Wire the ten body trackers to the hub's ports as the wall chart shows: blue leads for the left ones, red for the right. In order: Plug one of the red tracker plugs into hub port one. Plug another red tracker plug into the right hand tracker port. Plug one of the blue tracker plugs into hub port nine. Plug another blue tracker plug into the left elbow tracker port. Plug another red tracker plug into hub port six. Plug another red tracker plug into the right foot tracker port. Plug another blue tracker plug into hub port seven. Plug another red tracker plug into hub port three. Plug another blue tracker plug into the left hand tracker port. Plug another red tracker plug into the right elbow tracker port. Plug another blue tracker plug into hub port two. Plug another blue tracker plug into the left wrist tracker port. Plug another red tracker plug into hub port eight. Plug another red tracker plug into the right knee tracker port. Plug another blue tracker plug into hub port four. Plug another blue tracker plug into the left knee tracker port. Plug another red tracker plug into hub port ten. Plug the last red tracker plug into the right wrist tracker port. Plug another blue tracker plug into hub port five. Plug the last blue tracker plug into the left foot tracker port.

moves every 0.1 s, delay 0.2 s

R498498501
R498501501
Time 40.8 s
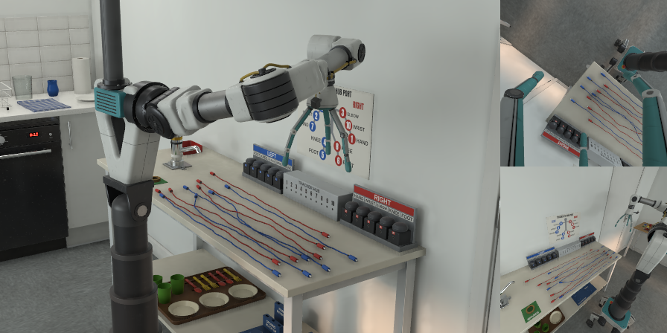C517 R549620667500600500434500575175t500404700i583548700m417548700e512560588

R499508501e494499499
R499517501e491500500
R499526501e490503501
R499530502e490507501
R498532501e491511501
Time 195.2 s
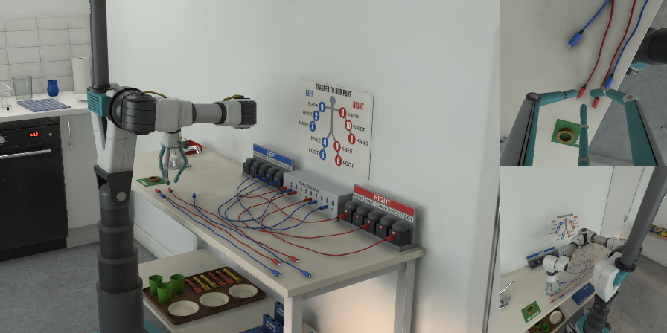C517 R422697860493600507406496465029t500479699i518511699m482510699e493615792

R498519500
R498514500500500500500
R498510500t500502500i498498500m502498500
R499508501t500504500i496497500m504497500
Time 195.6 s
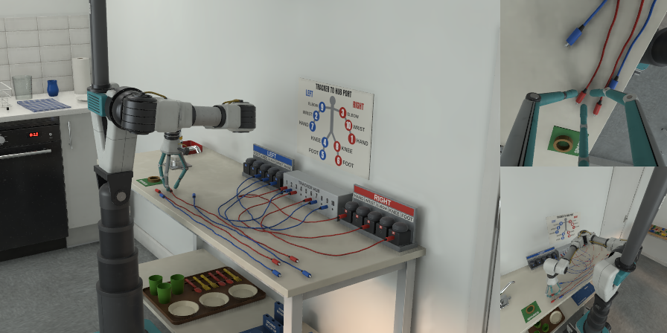C517 R422704860492599507407495464029t500479699i518511699m482510699e493619792

R499506501
R499506501t500504500i497498500m504498500
R499507501t500503501i497498501m504498500e500500500
Rt500503501m504498500
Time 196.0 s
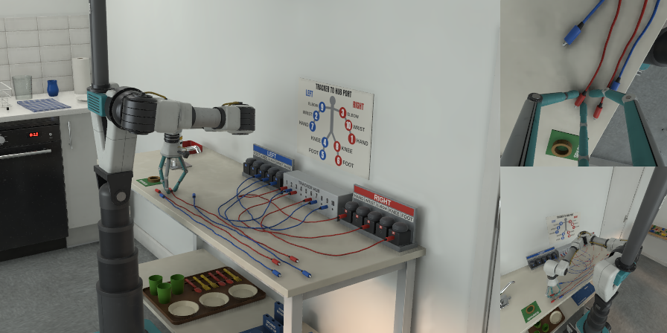C517 R422706860493600506407495464021t500483699i515509699m486508699e492620792

Rt500499501i498497501m500500499
Ri497497501m499500500
hold
Ri497497501
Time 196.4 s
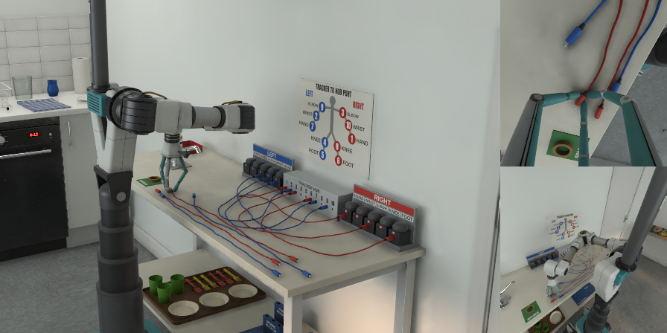C517 R423706860493600507407496464017t500485699i511508699m487508700e492619793

Rt500499500i500499500m502498499
R498505500t500505499i495496498m509495497
R498503500t500510497i489493495m515491494
R497498500t500513496i485490493m515491493
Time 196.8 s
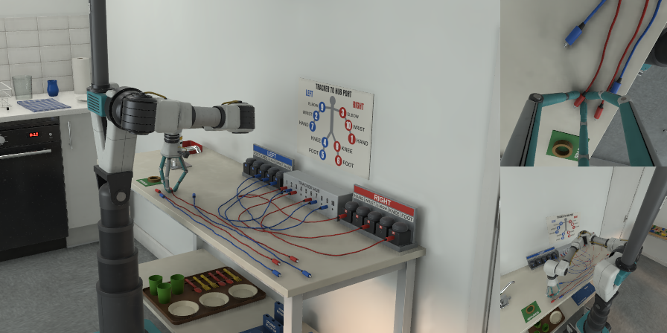C517 R423706860493600507407496464013t500485698i508506698m489507699e492619793

R498493500500501501500m510492496
R503485500500504501500i488490495m507492497
R511476501500509500500t500509498i494493498m501495500
R523467502500517500500m501495499
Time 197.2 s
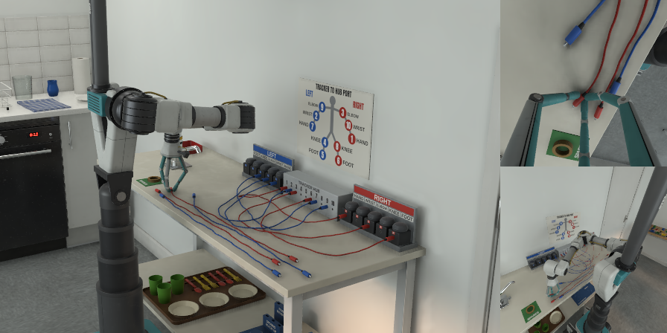C517 R423705860493600507406495466007t500486698i505505697m494505697e493618792

R533460503501525500500i495492497
R540455504501530500500i496491497m503494498
R544454503501532500500
R549458501501531499500
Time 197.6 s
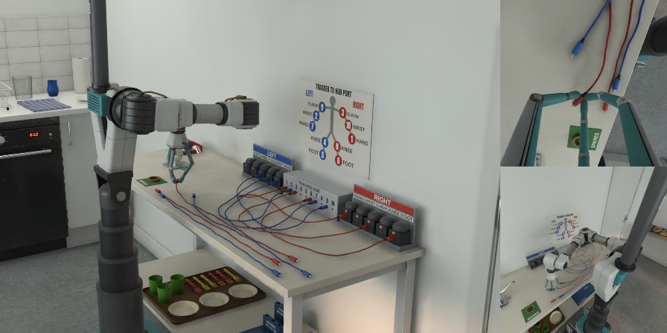C517 R432693861494599509401495488008t500485699i505505698m493505698e498612787

R553465497501529499500t500510497m502494499
R561477490500525499500
R567488483500520500500
R573497477500517499500t500511496i496490496m501495498
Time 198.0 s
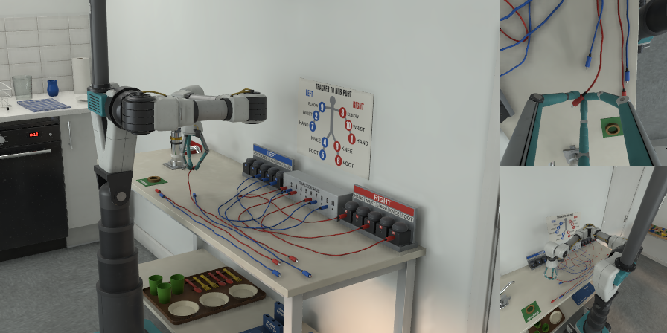C517 R449681861498599512402496521008t500485699i506505698m493505698e504606778

R575501473500515499500e520497446
R574503469500514499500
R572503466500513499500t500512496m500495499
R568504459500511499500
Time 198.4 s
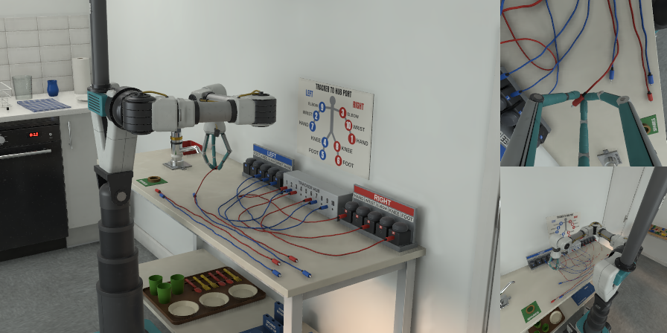C517 R474681853500599512408496538008t500485698i506505698m493505698e511605761

R565504453500511499500
R562503448500510499500e506501435
R560502446500510499500i497490497m499494500e503497434
R559502445500509499500
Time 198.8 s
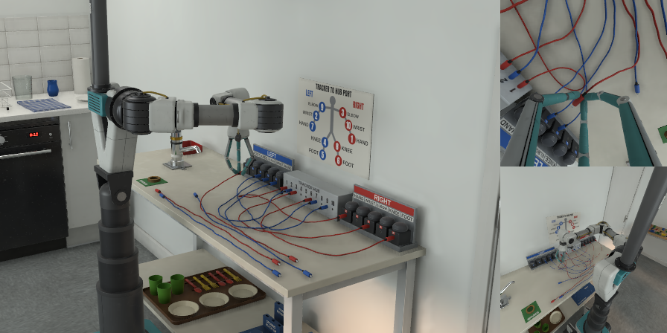C517 R496683839502599512413496550008t500485698i505505698m492505698e514606741

R559502445500509499500
R559502445500509499500
R559502445500510499500
R559502444500510499500e490499451
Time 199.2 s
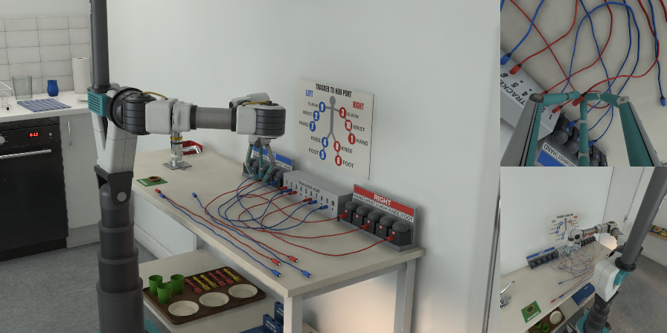C517 R516684821504599512419496558008t500485698i505505698m492505698e514605721

R560502445499510499500e489498455
R559503446499509499500e489498461
R556505449500509499500e490501468
R549510460500507499500
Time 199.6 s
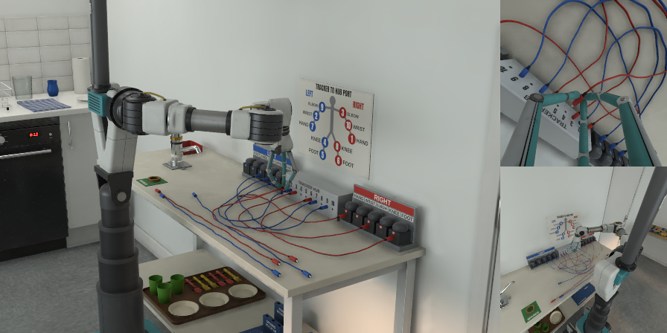C517 R536685804506599512426496567008t500485698i505505698m492505698e511605706

R540516472500506499500
R530523488
R522528499
R514525504
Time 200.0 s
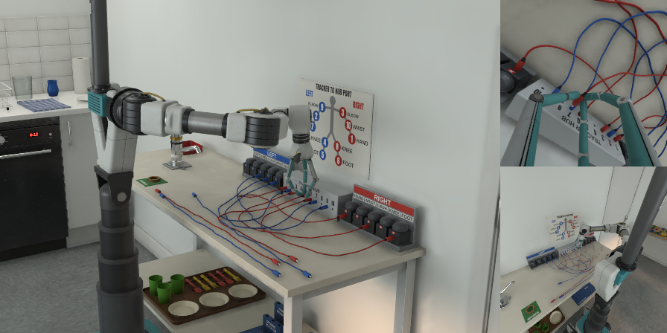C517 R551689793507599512431496572008t500485698i505505698m492505698e509607701

R508519505
R504511503
hold
R499501501500500500500
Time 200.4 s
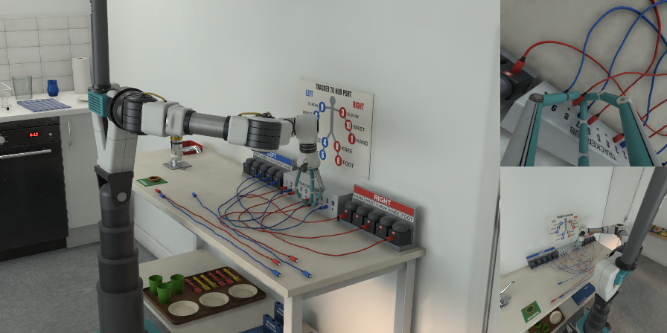C517 R555696794507599511431497572008t500485698i505505698m492505698e510610704

hold
hold
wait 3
R498497501
hold
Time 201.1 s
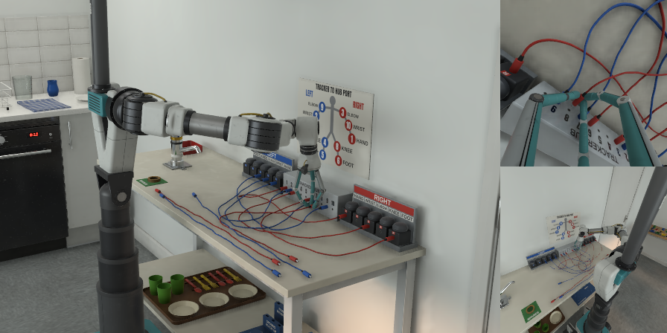C517 R555697794507599511431497572008t500485698i505505698m492505698e510610705

hold
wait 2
R501499502501499499500t501518494i490486494m508489496
R503500503501498499500t501525489i481480488m517483490
R504500503t501526489m517483490
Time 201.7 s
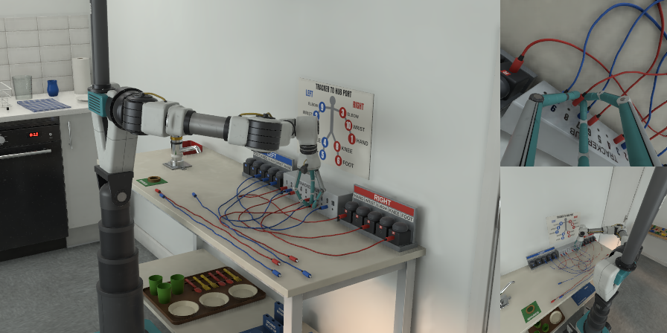C517 R555697795507599512431497572008t500485698i505505698m492504698e510610705

R503499503500499499500t501526489i482480488
R503499503i482479488m516484491
R503498503
R503498503501499497500
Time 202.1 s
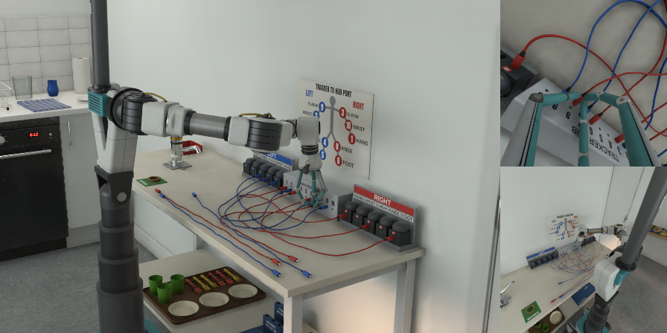C517 R557697796508599512430497571006t500486698i504504697m493504698e510610706

R503498503503498496500
R503498503504497494500t501526489i483479488m515484491
R504498504504497494500t501530487i479476485m518482489
R504497505504497494500t501533485i475474482m522480486
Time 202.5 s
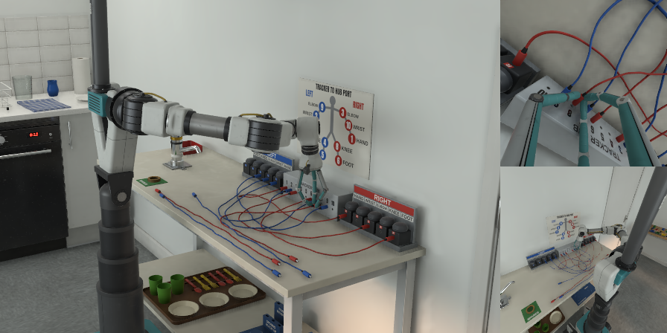C517 R558697796511598514428498570006t500486698i504504697m494504698e510611705

R505497506504498494500t501536483i471472479m525478484
R506496506504498494500t501532485
R508496507503498495500t501532486i472471479
Rt501532486m523478485
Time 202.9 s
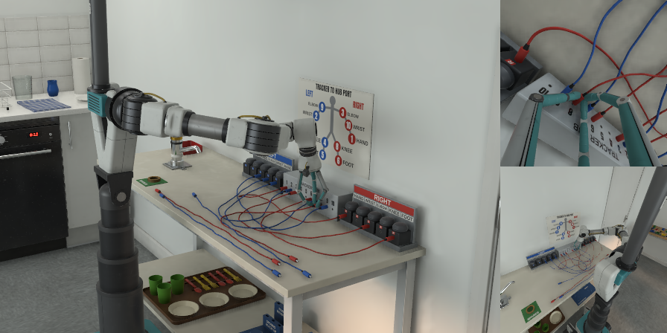C517 R559698797515597518427499568005t500487697i504505697m495504697e509612702

hold
Rt500530487i466478479m533480479
hold
hold
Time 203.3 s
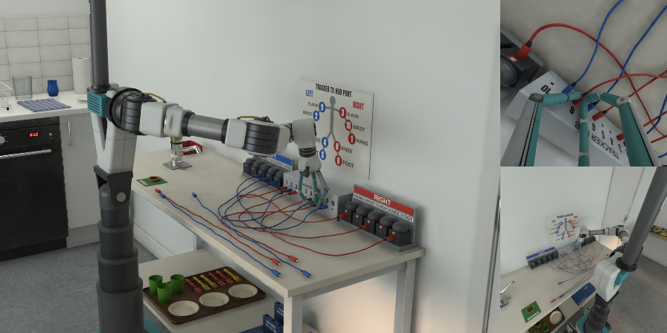C517 R560697797517597519426500567005t500487697i504505697m496505697e509612702

hold
R500497504
R497497502t500523491i474482485m524483486
R495497501t500508497i491494496m509494496e497497492
R494497500t500499500i501500500m500501500e497497492
R493497499i501501500m499501500e498497494
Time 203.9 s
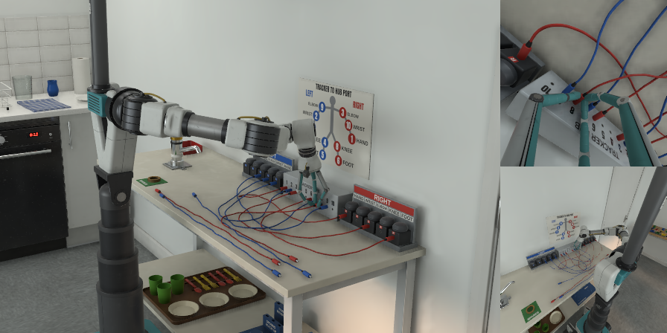C517 R560697797518597519426500567005t500486697i504505697m495505697e509612701

R493497499t500499500i502501500m499502500
R494495498i502501500
R495492499t500501499i501501500
R493482497
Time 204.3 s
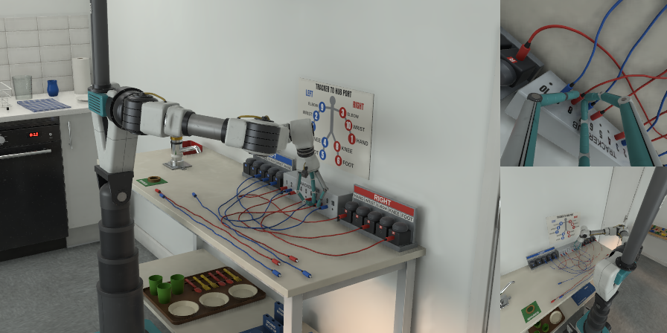C517 R558697797518596520426500567011t500483698i507506697m494506697e508611700

R491473494501501500500t500499500i502501500m498501500
R487466487500505500500t500496501i508504501m491503501
R484466477500510501500t500496502i509503502m490503502
R483473465499519502500i508502502m492503502
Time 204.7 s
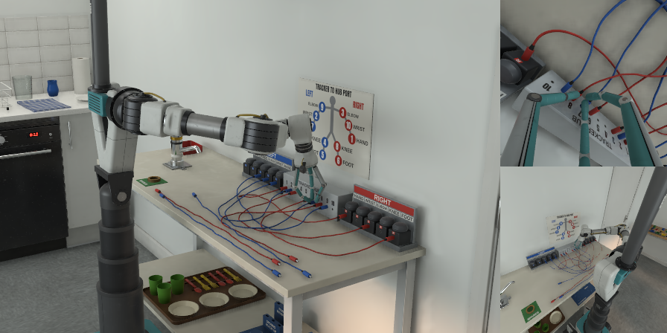C517 R556690795518596520427500568015t500483698i510508698m491508697e507609696

R484482453499528503500t500499501m496501501
R484491444498534504500
R484495440498538504500t500499500m498500500
R484497438499539504500
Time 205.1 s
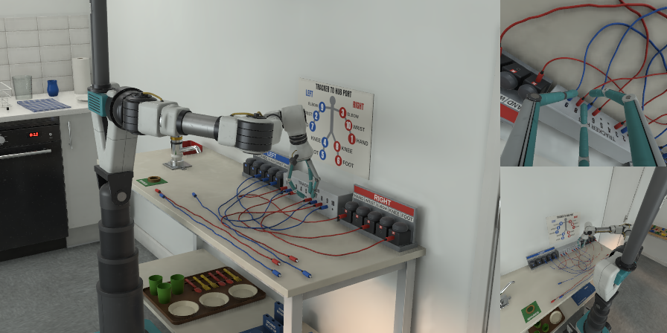C517 R551683781520597514447499585027t500480699i517510700m483510699e502606686

R484498438499540504500
R485498438500540505500i501500500
R485498438500540505500
R485498437501540505500
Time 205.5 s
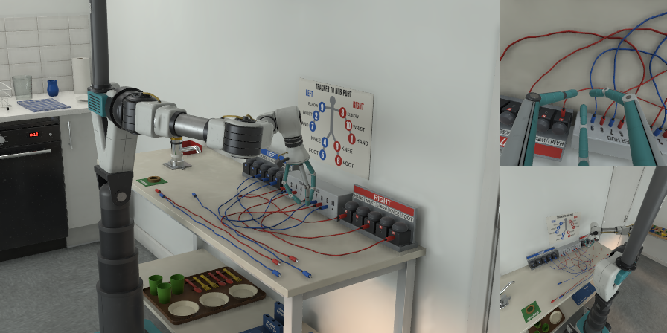C517 R547683760520598505488498599029t500479699i517510700m482510699e494606674

R485498437501540504500
R485498436502540504500
R485499437502539504500
R485499436502539503500
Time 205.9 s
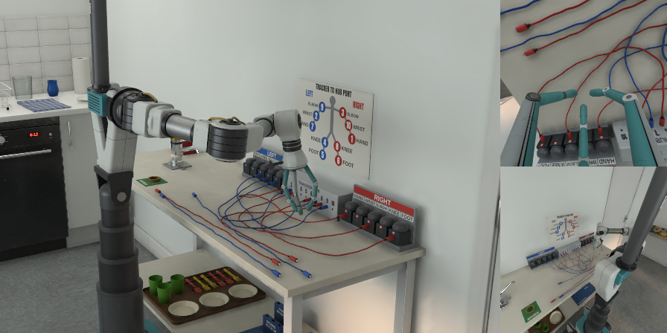C517 R543683739516599498533496594029t500479699i518510700m482510699e483605662

R486499437502539503500
R486504440503535502500
R487511445502530502500
R488521454502520501500
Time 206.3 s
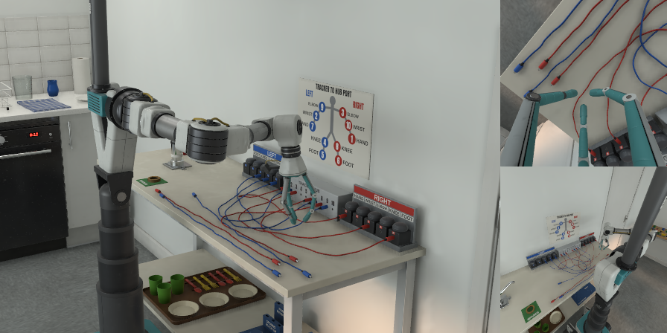C517 R538684719511599496569495572029t500479699i518510700m482510699e470602652

R491529464501512501500
R493528474e485504491
R495523483
R497513491
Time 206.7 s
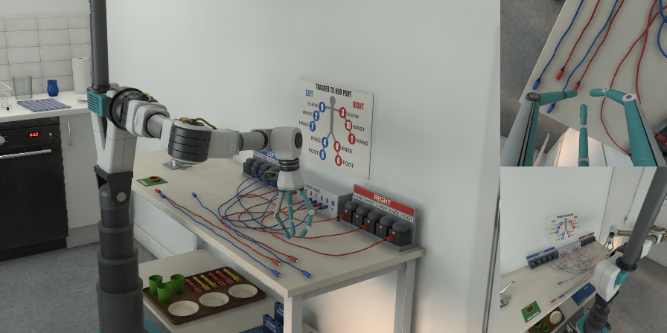C517 R535692705508600496581496558029t500479699i518510700m482510699e462601647

hold
R498501499
hold
hold
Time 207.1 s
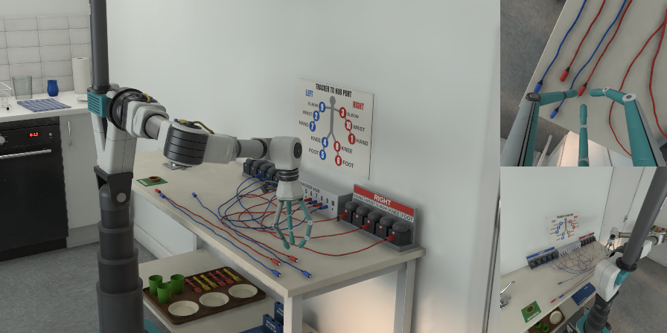C517 R535695703508600496582496558029t500479699i518510700m482510699e461602647

R498504501
R498509501500499499500
R498516502
R498520502500498500500
R498521502
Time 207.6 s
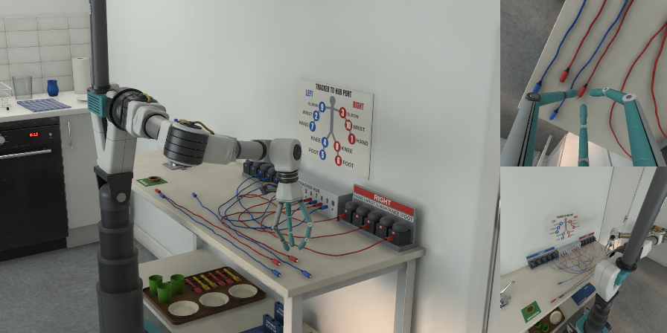C517 R535698703509600496581495558029t500479699i518510700m482510699e461602647

R498518501
R498514501
R498510500t500502500i497499500m502499500
R498507501t500504500i495498500m504498500
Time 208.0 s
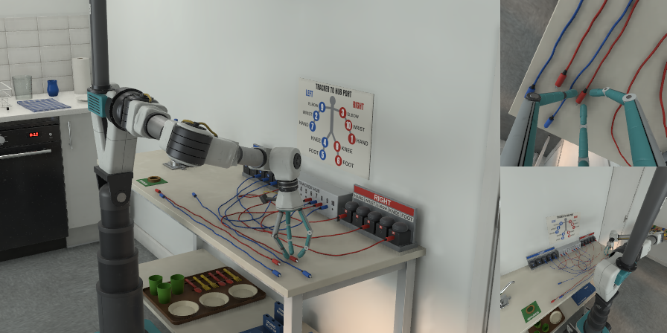C517 R534705703508600496580496559029t500479699i518510700m482510699e463603648

R499505501i495497500
R499506499t500504500m504498500
R499506499t500504500i497498500m504498500
Ri497498500m504498500
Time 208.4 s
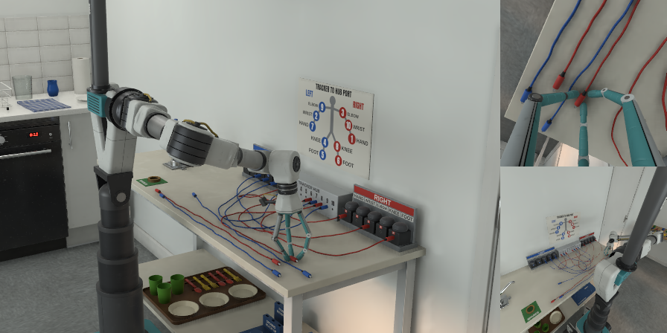C517 R534706704509600496580495559020t500483699i513508699m486508699e464603648

Rt500503501i497498501m504498500
Rt500498501m499500500
Ri497498501
Rt500501500i499499500m503497499
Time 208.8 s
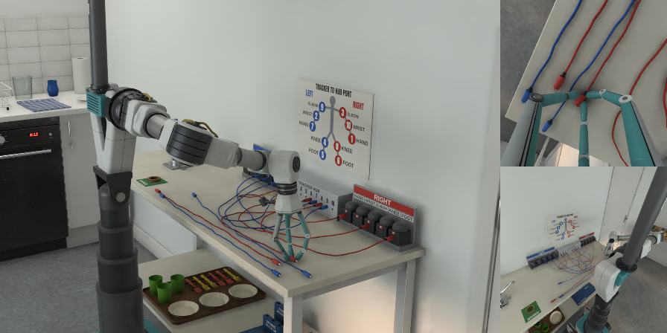C517 R534706704509600496580496559015t500485699i510506699m488508700e464603648

Rt500507498i493496497m511493496
R499504499t500512497i488493495m517490494
R500502499t500514496i486491494m515491494
R500497500500500499500i487490494m510491495
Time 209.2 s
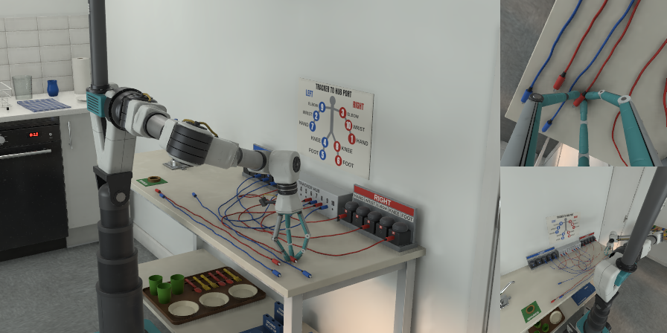C517 R534706703508600496580496559009t500485698i507505698m493506698e464603648

R501493500500499499500m508490496
R502486502500496499500i489490495
R505479504500491499500t500511497i492491496m505491497
R509473508500483499500t500509498i496492498m503493498
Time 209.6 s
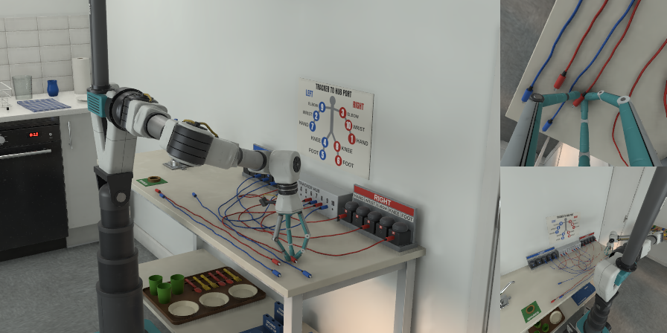C517 R535705703509600496580496560007t500486698i506505698m494505698e463603648

R514469510499475499500t500510497i496492497m503492498
R518465512499468500500m502493498
R521463513499465500500t500511496
R522463513499463500500
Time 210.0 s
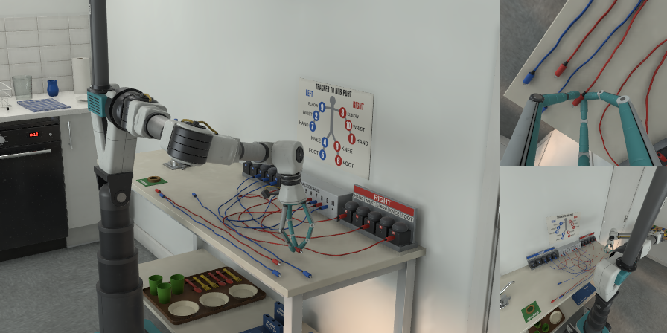C517 R539696706510599498563495577008t500485699i506504698m493504698e464602648

R523464513499463499500
R526467514499463499500
R530473515500463499500t500512496i497492498m502492498
R538482516500464499500
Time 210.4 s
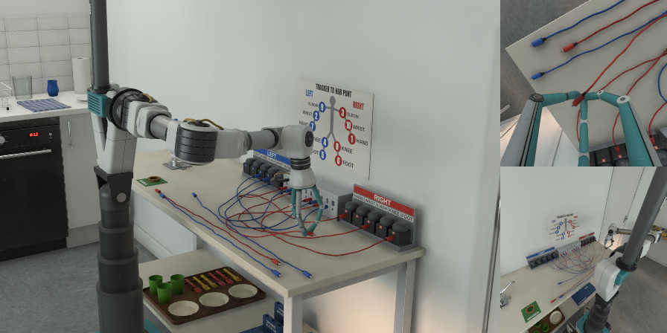C517 R547685710511599501527496596008t500485699i506504698m493505698e468602651

R544492518500465499500
R550500519500466499500e539503529
R553504520500466499500i497491497m501492498e541501533
R555506519500466498500e542500538
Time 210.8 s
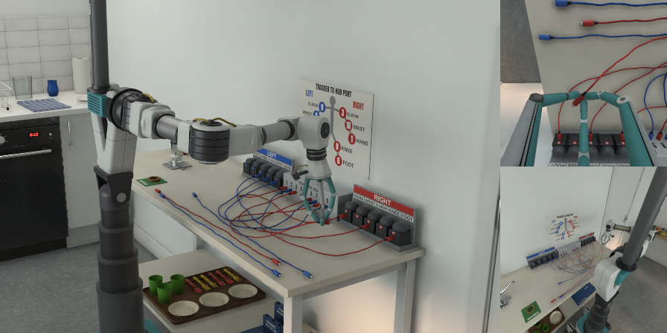C517 R561681716510599506487496599008t500485699i507504698m493505698e478604658

R555506519500466498500
R555507519500467498500t500511496
R552509519500469498500t500512496i496491497
R544514517500475498500i497492498
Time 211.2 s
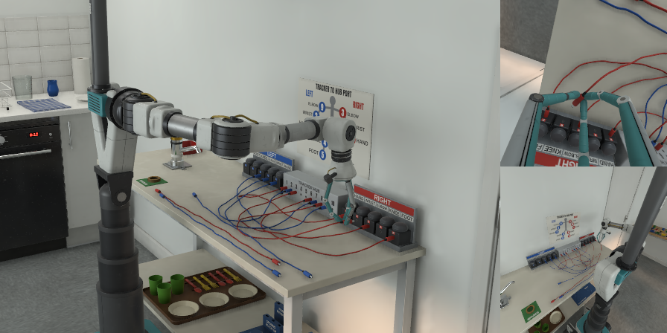C517 R579684723508599510452495588008t500485699i506504698m493504698e492604671

R536519515500481498500
R526525512
R519527511
R512524508
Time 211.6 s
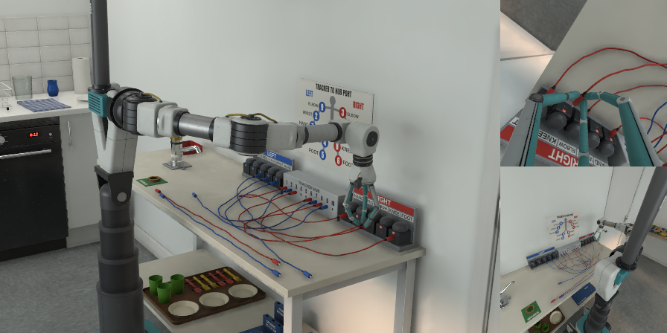C517 R592690728506599512432495573008t500485699i506504698m493504698e502606685

R507518506
hold
hold
R499500501
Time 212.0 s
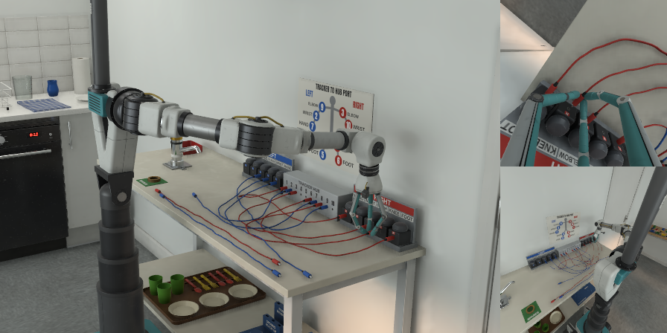C517 R596697730506599512431496573008t500485699i506504698m493504698e504609690

hold
hold
hold
R501498502498499502500t501519493i490486494m508488495
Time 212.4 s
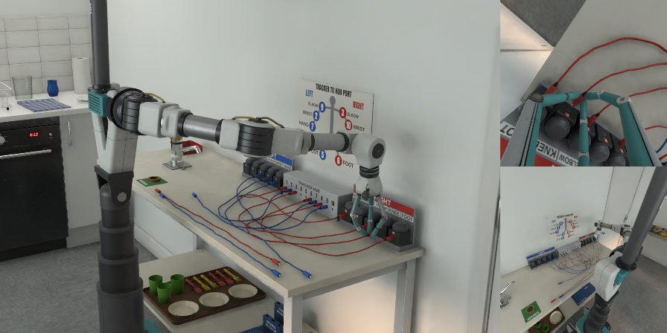C517 R596697730507599512431496573008t500485699i506504698m493504698e504610691

R504498504497499504500t501526489i481481488m518482489
R505497506t501527489i481480488m518481489
R504497505
R502497503m517482490
R501497503500500499500
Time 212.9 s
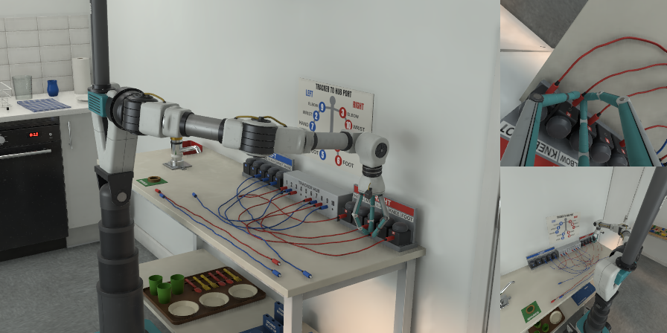C517 R598698731503600509431495572006t500485698i505504697m494504698e507610697

R502498503502499497500
R502498504503498494500t501527489i483480489m516481491
R501498503505497492500
R501498504506496492500t501529487i481479487m517480489
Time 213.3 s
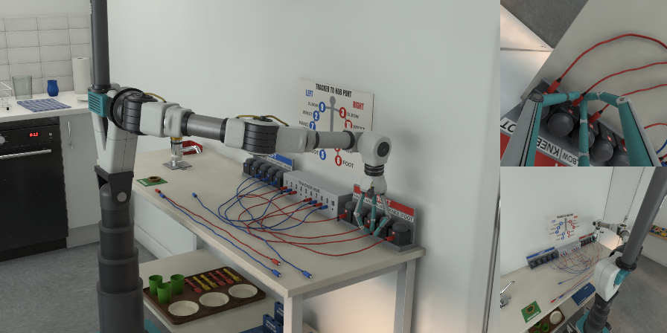C517 R599697732504599510431496572006t500485698i505504697m494504698e507610697

R502498505506496492500t501533485i477476484m520478486
R503498506505496492500t501535484i473474482m524476484e495499489
R504497507505497493500t501533485i472473480m526475483
R504496508504497494500t501533485m525475483
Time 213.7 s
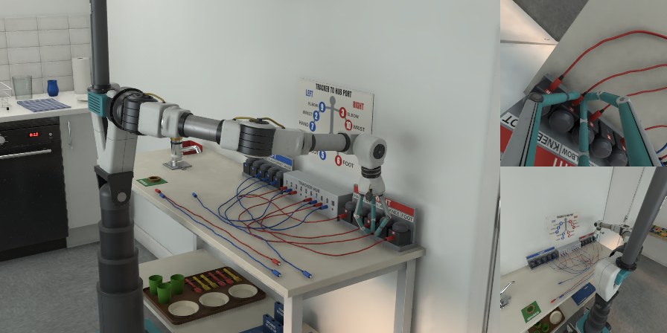C517 R600698733512598516428497569005t500486698i505504697m494504698e504610690

R504496507503498495500
hold
Rt501534485i473472481m523475484
hold
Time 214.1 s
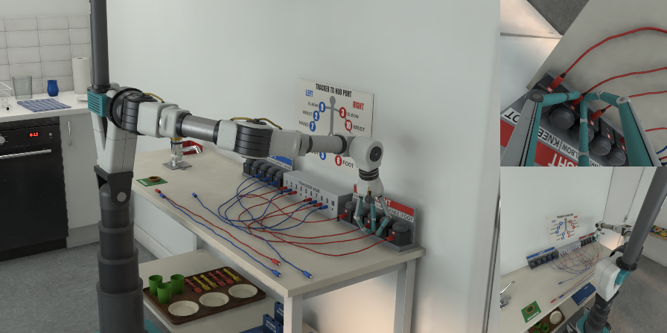C517 R601698733516597519426499567005t500486698i505504697m495503698e503610688

hold
R500496505
R497496503t501526489i479478486m519484489
R495497502t500509497i493492496m506493497
R494497501t500499500i501500500m500501500
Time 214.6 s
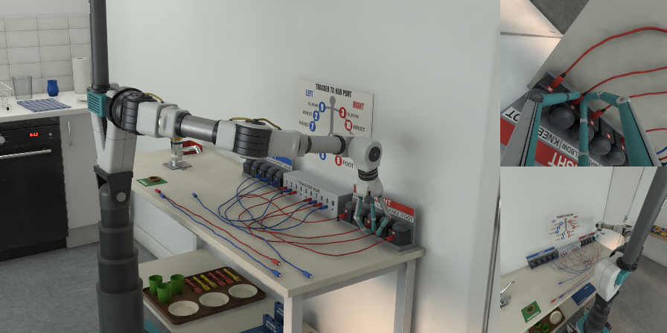C517 R601697733517597520426500567005t500486698i505504697m495503698e502610687

R494497500501499500500i501501500m499501500
R494496500t500500499i502501500m498502500
R494495499t500500499i502501500
R494491499i502501500
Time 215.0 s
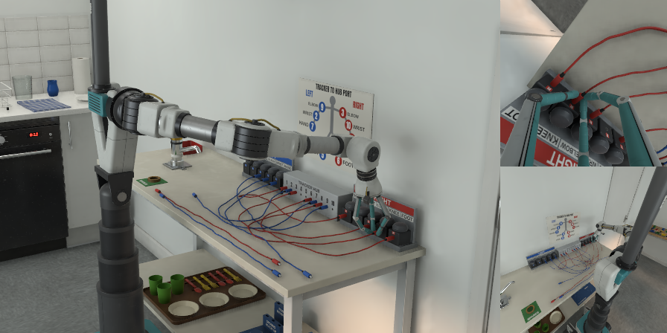C517 R600697733518596521426499567009t500482699i506504697m494504698e501609685

R492481497t500501500
R489472494500501500500t500498500i504502500m497502500
R483466489500505500500t500497501i508504501m492505501
R477465484499512501500i508504501m491505501
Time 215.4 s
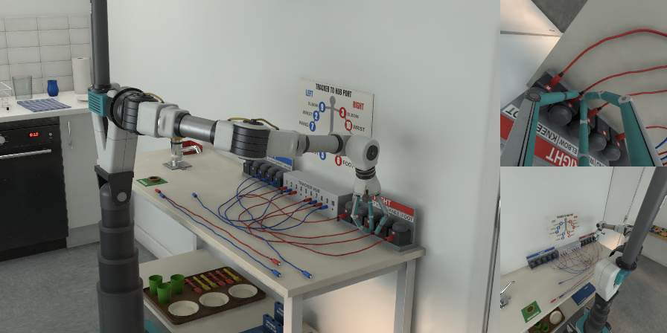C517 R598694733517596521425499567012t500482698i508505698m492505698e500608682

R471473478499521502500t500500501i506503501
R467482473499530503500i503502501
R464491469499536503500i502501501
R463495468499539504500
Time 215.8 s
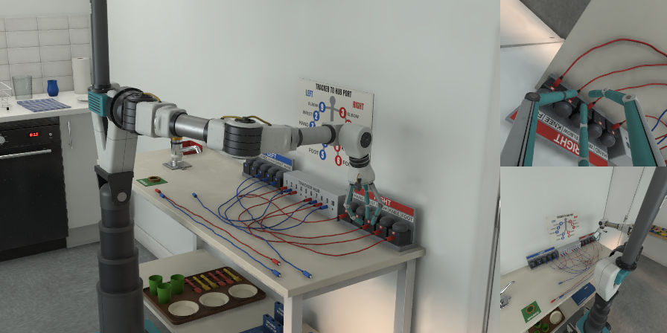C517 R591684727519597517436499577027t500479699i516510699m483510699e493605672

R462497467499540504500
R463498467500541505500
R463499466500541505500
R463499466501541505500m499500500
